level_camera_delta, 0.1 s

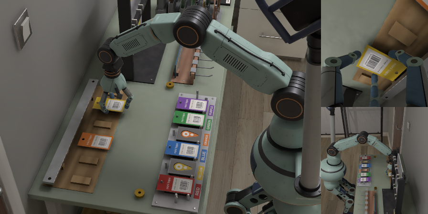R -177 1281 1383, 0 100 1, -98 0 19, 74, tips 0 -44 147, 40 23 147, -40 23 147. Base. Camera 2121, 0 68 73, 100 0 0

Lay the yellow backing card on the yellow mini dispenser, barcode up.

R520477476500500500499t500500500i499499500m501500500 B500500500
